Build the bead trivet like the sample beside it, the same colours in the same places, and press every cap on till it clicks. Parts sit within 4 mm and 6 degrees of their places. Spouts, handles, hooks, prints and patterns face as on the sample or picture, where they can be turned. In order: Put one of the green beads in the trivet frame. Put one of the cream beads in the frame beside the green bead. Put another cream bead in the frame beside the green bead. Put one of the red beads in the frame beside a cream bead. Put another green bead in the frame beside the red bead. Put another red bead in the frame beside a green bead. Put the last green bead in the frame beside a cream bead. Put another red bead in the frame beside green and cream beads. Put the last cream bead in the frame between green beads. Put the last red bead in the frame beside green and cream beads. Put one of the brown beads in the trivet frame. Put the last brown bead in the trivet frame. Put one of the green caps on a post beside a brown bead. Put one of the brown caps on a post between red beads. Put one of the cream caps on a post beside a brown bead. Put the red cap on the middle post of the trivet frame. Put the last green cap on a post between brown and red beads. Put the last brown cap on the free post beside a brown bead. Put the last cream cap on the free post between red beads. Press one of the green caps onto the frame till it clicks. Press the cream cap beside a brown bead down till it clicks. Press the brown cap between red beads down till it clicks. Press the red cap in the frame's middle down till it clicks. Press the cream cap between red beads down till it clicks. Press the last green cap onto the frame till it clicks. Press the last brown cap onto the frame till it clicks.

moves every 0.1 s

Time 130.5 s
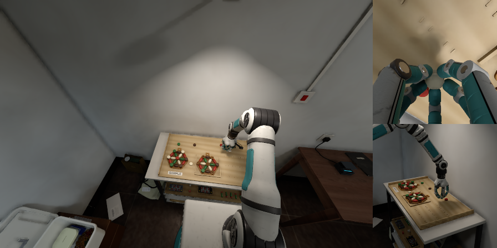C545 R581718396500600500404500528022t500481646i518494647m511515646r489515646l482494646e567579331

R458495478500502500500
R457498478
R458500478499501500500
R461502480499501501500
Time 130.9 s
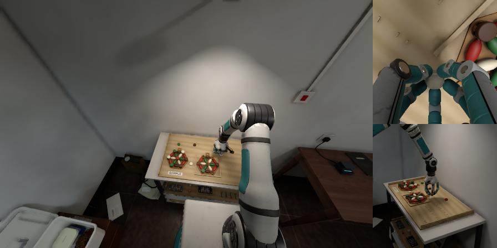C545 R563717387501600500405501530022t500481646i518494647m511515646r489515646l482494646e558572329

R466503482500501501500
R475503486
R483503490500501500500
R492502495
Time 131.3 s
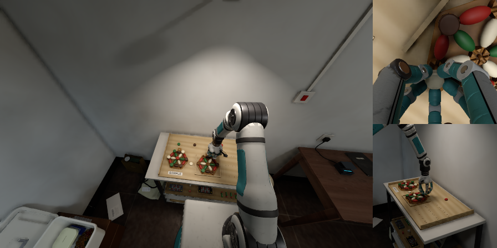C545 R552719382501600500405501531022t500481646i518494647m511515646r489515646l482494646e551570328

hold
R501499499
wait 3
R502499499
hold
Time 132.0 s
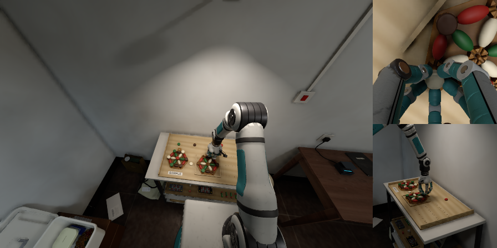C545 R552719382501600500405501531022t500481646i518494647m511515646r489515646l482494646e551570328

hold
R501500499
R501504499
R500508498
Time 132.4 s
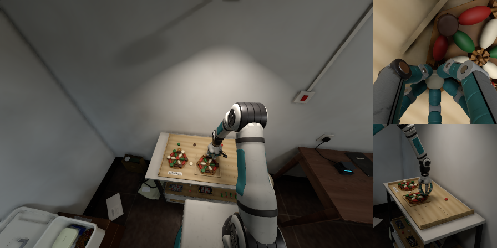C545 R552720382501600500405501531022t500481646i518494647m511515646r489515646l482494646e551570328

R500509498
R501507499i491504495m495493496r505493496
R501505499
R501503499
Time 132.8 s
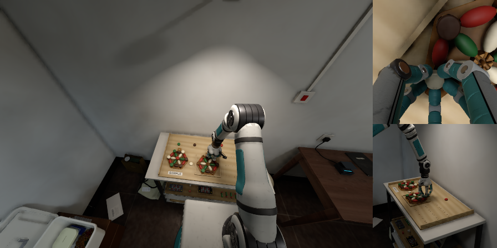C545 R552724381501600500405501531022t500481646i518494646m511515646r489516646l482494646e551573330

hold
R501500500
hold
hold
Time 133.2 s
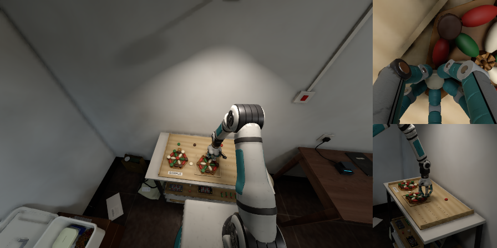C545 R552724381501600500405501531022t500481646i518494646m511515646r489516646l482494646e551573330

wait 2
Rt500504498i495502497m497496497r503496497l505502497
R500500499t500501500i499500500m499499500r501499500l501500500
Rt500499500i501500500m500501500r500501500l499500500
hold
R501499499t500499500i501500500m501501500r499501500l499500500
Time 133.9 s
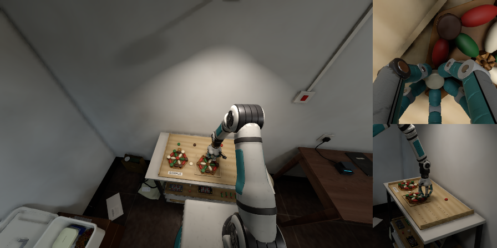C545 R552725381501600500405501531025t500479647i519494647m512517647r488517647l480494647e551573330

Rt500499500
Rt500497500i502499500m501502500r498502500l498499500
Rt500498500
R501495499i502499500m501501500
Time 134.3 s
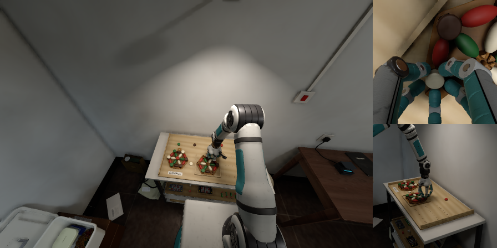C545 R552724381501600500405501531030t500477647i521493647m513519647r486519647l479493647e551573330

R501486499t500496500i505498500m503504500r498503500l495498500
R503481501t500492500i508497500m505506500r496506500l492497500
R507485506500502500500t500490500i510497500m506508500r494508500l490497500
R512491514500504500500t500490500i510497500m507509500r494509500l490497500
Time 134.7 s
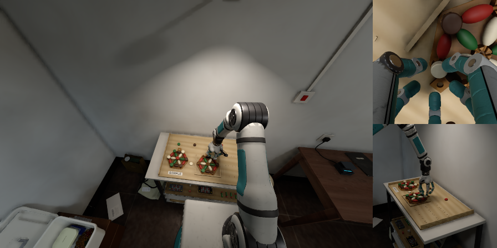C545 R554719383501600500405501532043t500470647i528491647m517524647r483524647l472491646e552570328

R518495522500505501500t500493500
R523497527500506501500
R526497531500507500500
R527499532500508500500
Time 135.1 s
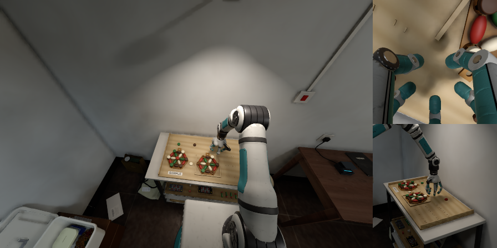C545 R564717396500600499409500542058t500463647i535489647m522530647r479530647l465489647e556575331

R528500533501508500500i501500500
R527502532501508500500
R525504529501507500500
R521507524501506500500
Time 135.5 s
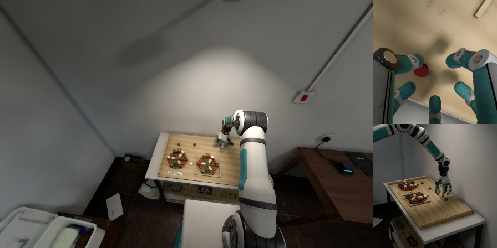C545 R575719410500600500415500552058t500463647i535489647m522530647r479530647l465489647e562585335

R516507518500504500500
R510506511500503500500
hold
R501500500
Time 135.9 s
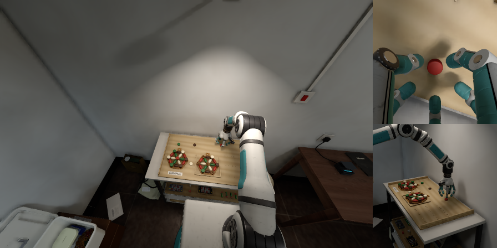C545 R578721414499600499417500555058t500463647i535489647m522530647r479530647l465489647e564593337

hold
R500499499
R500504499t500504500i496501500m498497500r502497500l503501500
R500513499501499499500t500507500i493502500m496494500r504494500l506502500
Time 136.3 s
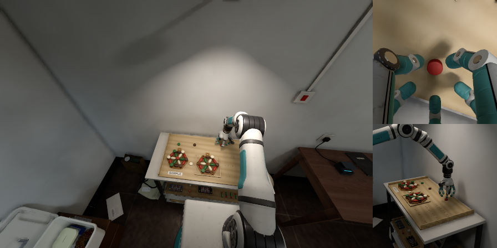C545 R578723414500600500417500555054t500465647i534489647m521529647r480529647l466489647e564593338

R500519499t500510500i490503500m494492500r506492500l509503500
R500518500t500511500i489503500m493491500r506491500l511503500
R500514499t500511500i489504500m493490500r507490500l511504500
R500508499t500504499i494502499m496494499r504495499l506502499
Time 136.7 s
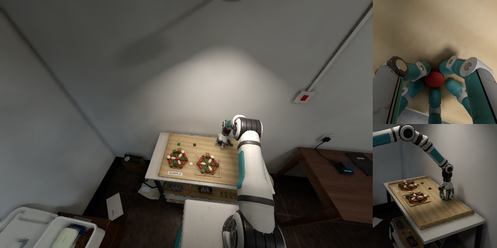C545 R578730414500600500416500555029t500478647i522493647m514519647r487518647l478493647e564599339

R501503499t500505498i493502497m496494497r504494497l506502497
R501501499t500507497i490503495m494492495r506492495l509503496
hold
Rt500506498l507502497
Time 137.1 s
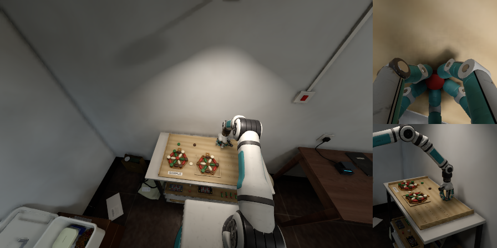C545 R578731414501600500416500555022t500481646i518494645m511515645r489516645l481494645e565600340

hold
hold
R500490499
R499480498
R495473493
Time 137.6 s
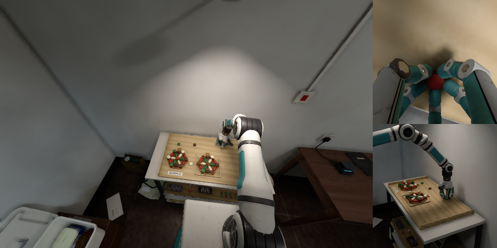C545 R578727414501600501416500555022t500481646i518494646m511515645r489516645l482494645e564596338

R490474485500501500500
R483479477
R477486469
R472492463499501500500
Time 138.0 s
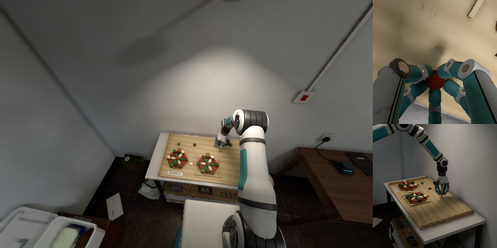C545 R571718405501600501417500555022t500481646i518494646m511515645r489516645l482494645e560582334

R470495460
R469498459500501501500
R470499459500502501500
R470499459
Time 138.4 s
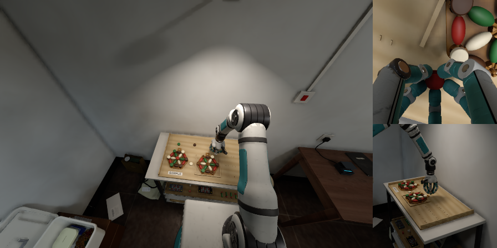C545 R558717388500600501418500557022t500481646i518494646m511515645r489516645l482494645e554571329

R469500460499501500500
R472502462500501500500
R475503466500501500500
R481503474
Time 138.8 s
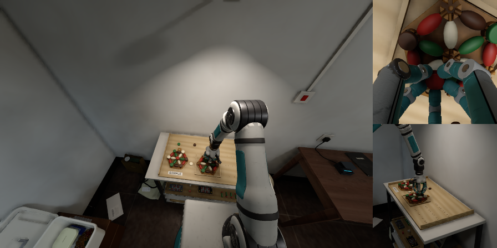C545 R545718372501600501419500558022t500481646i518494646m511515645r489516645l482494645e547565324

R487503482
R494501491
hold
hold
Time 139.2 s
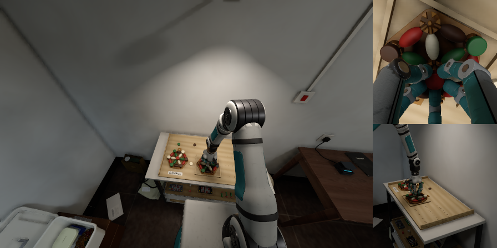C545 R542719367501600500419501559022t500481646i518494646m511515645r489516645l482494645e544564324

R501504499
R501509498
R501510499
R502508499t500506497i493503497m496495498
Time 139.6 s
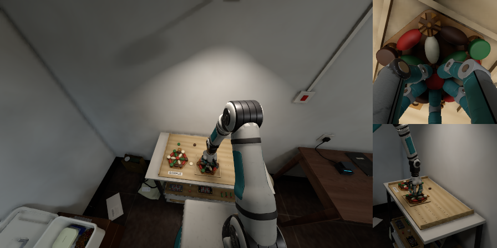C545 R542722367501600500419501559022t500481646i518494646m511515645r489516645l482494645e544566325

R501506499
R501503499
R501501499
hold
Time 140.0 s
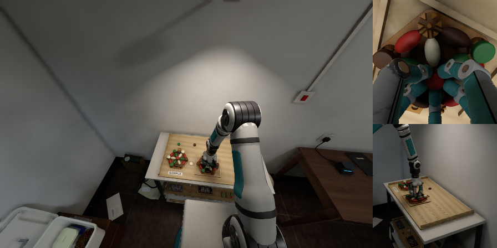C545 R542724367501600500419501559022t500481646i518495646m511516646r489516645l482494645e544568327

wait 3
Rt500505498i494502498m497496498r503495498l505502498
R500500499t500502499i498501499m499499499r501498499l502501499
Rt500499500i501500500m501500500r500500499l500499500
R501500499r500501500l499499500
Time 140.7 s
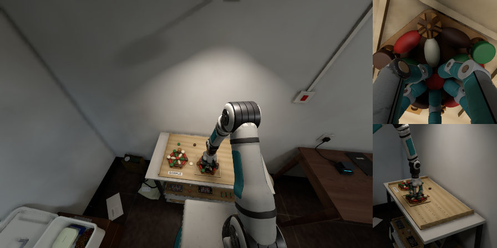C545 R542725367501600500419501559024t500480646i519494646m512517646r488517646l481494646e544568327

Rt500499500m500501500r500501500
Rt500499500i501500500m500501500r499501500l499500500
Rm501501500
hold
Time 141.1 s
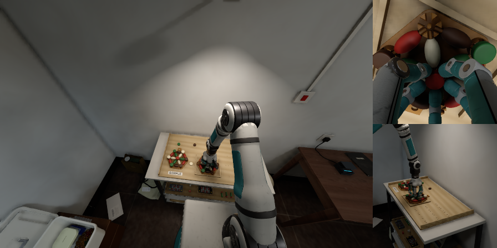C545 R542725367501600500419501559027t500479646i520494646m512517646r488518646l480494646e544568327

R501495500t500498500i502499500m502502500r499502500l497499500
R501486499t500494500i506497500m503505500r496505501l493498501
R498481501500501500500t500490500i509496500m505508500r494508501l490496501
R491485506500502500500t500488500i511496500m506509500r493510500l488496500
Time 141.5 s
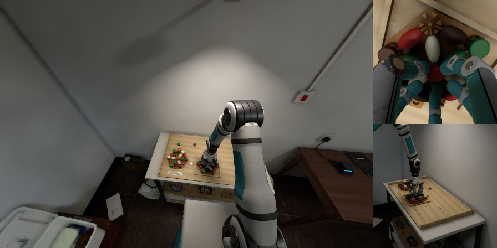C545 R541720367501600500419500559037t500473646i525492646m516522646r484522646l474492646e544565324

R483491514500504501500t500490500i510497500m506508500r494508500l490497500
R474495522500506501500l494498500
R467496528500507500500
R462497532500508500500
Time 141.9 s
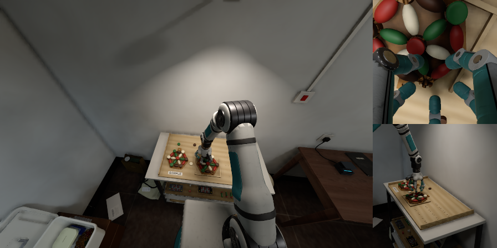C545 R530717376501600500424500565057t500463646i535489646m521529646r479530646l465489646e538567325

R459498534500508501500
R458499534500508501500
R458499535500509500500
R459499535501509500500
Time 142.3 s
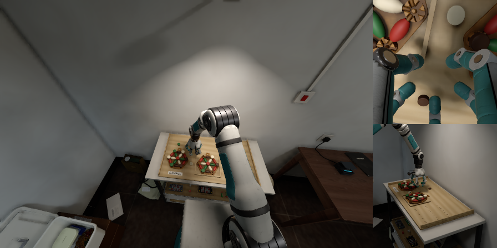C545 R512717392501600499434501575057t500463646i535489646m521530646r478530646l465489646e529576329

R459499535501509501500
R458500535500509501500
R459502534500508501500
R463504531501507501500
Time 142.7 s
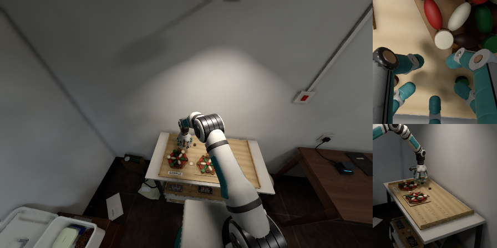C545 R494718407500600499444501583057t500463646i535489646m521530646r478530646l465489646e521591333

R469506527501507501500
R476507520501505501500
R485506512501503501500
R494502505
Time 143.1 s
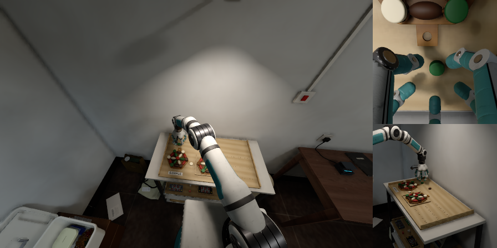C545 R483721416500600499451501587057t500463646i535489646m521530646r478530646l465489646e517606335

hold
R501498499
hold
hold
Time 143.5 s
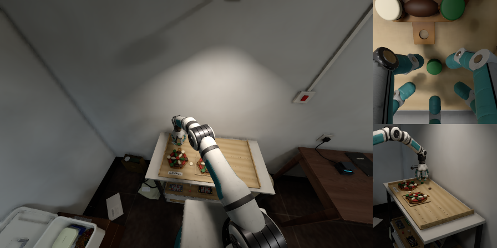C545 R482721417499600500451500587057t500463646i535489646m521530646r478530646l465489646e516606336

R501509499i499500500
R501518499500500499500t500504500i496501500m498497500r502497500l504501500
R502520499t500507500i493502500m496494500r504494500l507502500
R501515499t500510500i490503500m494492500r506491500l510503500
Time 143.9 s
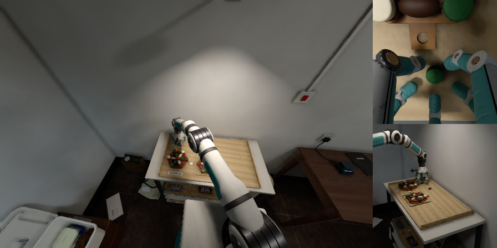C545 R482729417500600499451501587048t500468646i531490647m519526646r481526647l469490646e516612336

R501509499t500511500i489503500m493491500r507490500l511504500
R501504499t500511500i489504500m493490500r507490500l511504500
R501501499t500504500i497501500m498497500r502497500l504501500
Rt500504498i493502497m496495497r504495497l506502497
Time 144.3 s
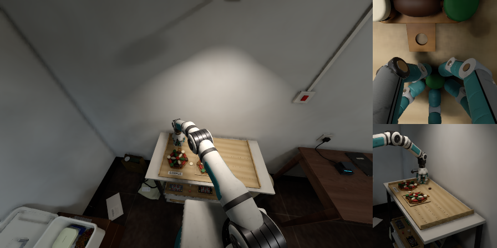C545 R482730417500600500451500587027t500479646i521493647m513518647r487518647l479493647e516615336

Rt500506497i490503495m494492495r507491495l510503495
Rr506492496l509503496
R501497498m496494497
R501489498
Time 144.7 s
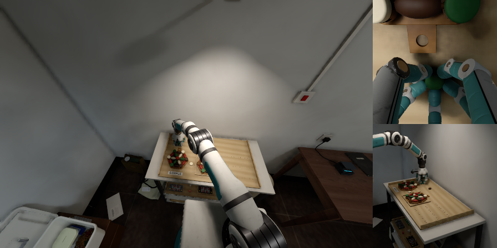C545 R483730417500600500451501587022t500480645i518494645m511515645r489515645l482494645e516615336

R501480498t500505498
R508474495500503500500
R516473490500506500500
R526478483500510500500
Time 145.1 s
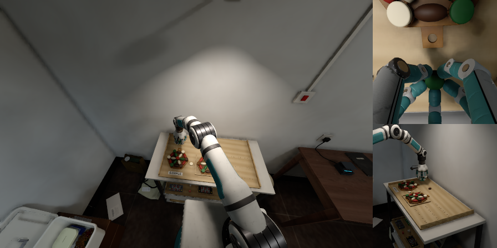C545 R487720414500600500456500590022t500481646i518494645m511516645r489515645l482494645e518603335

R534485477500513500500
R541491473500516500500
R544495472500517500500
R545498471499518500500
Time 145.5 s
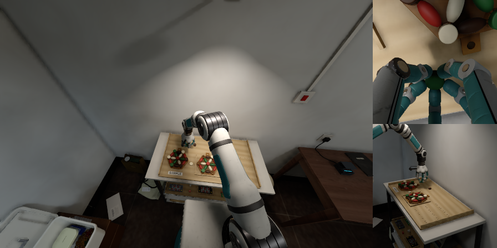C545 R505717403500600500479500598022t500481646i518494645m511516645r489515645l482494645e525585332

R545499470499518500500
R545499470500518500500
R545499471500517499500
R542501473500516499500
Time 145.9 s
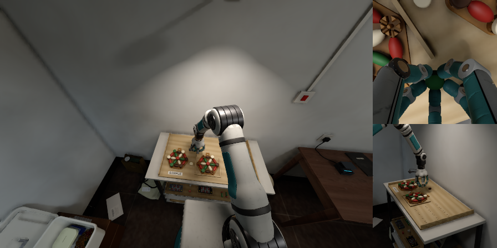C545 R524717391500600500506500600022t500481646i518494645m511516645r489515645l482494645e534575330

R537503476500515500500
R528503481500512500500
R520503487499508500500
R511501493
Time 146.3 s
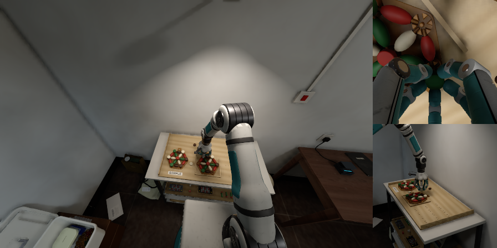C545 R534719384500600500521500598022t500481646i518494645m511516645r489515645l482494645e541571328

hold
hold
hold
R500504499
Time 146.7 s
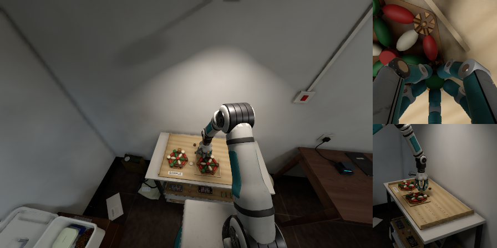C545 R535719384500600499521501598022t500481646i518494645m511516645r489515645l482494645e541571328

R500509499
R500510499
R500508499
R500506499
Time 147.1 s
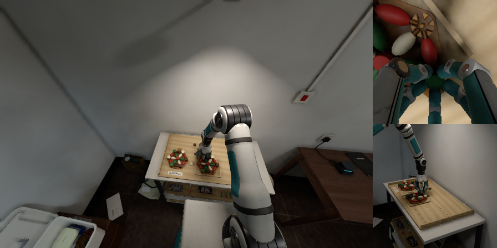C545 R535723384500600499521501598022t500481646i518494645m511516645r489515645l482494645e541574330

R501504499
hold
hold
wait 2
Rt500504499i495502498m497496499r503496498l505501498
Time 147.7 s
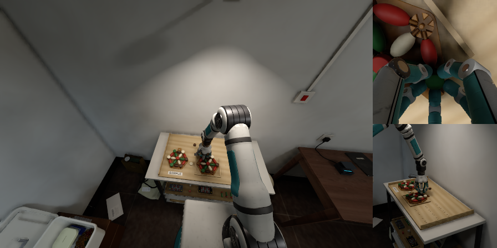C545 R535724384500600499521501598022t500481646i518494645m511516645r489515645l482494645e541575331

R500500499t500501499i499501499m499499499r501499499l501500499
Rt500499500i501500500m500500499r500501500l499500500
hold
R501499499t500499500m501501500r500501500
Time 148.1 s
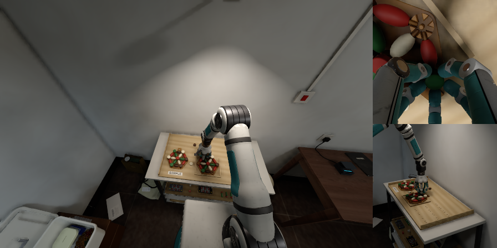C545 R534725384500600499521501598025t500479646i520494646m512516645r488517646l480494646e541575331

hold
hold
hold
R501489499t500498500i502499500m501502500r499501500l498499500
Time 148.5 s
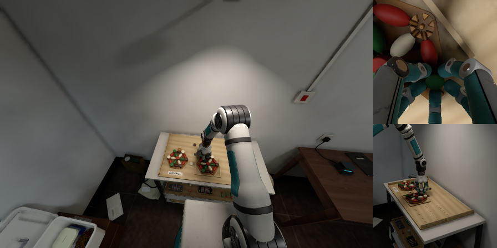C545 R535724383500600499521501598026t500479646i520494646m513517645r488517646l480494646e541575331

R500481500t500494500i506498500m504505500r496505500l494498500
R497482505501502500500t500490501i510497501m506508501r494508501l490497501
R493489513500503500500t500488501i513496501m508510501r492510501l488496501
R488493524500504500500t500490501m506508502r493509501l490497501
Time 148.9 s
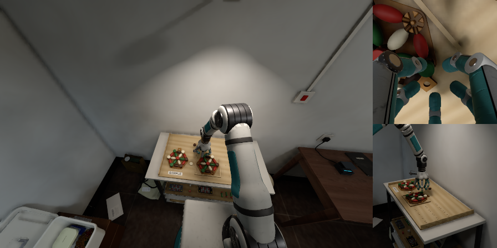C545 R532718388500600500524500597048t500467647i530490646m519526646r481526647l470490646e540572329

R484496532500506500500t500494500m504505501
R481498537500507500500i503499500m502503500r498503500
R480500539501508500500l498499500
R481503538501508500500
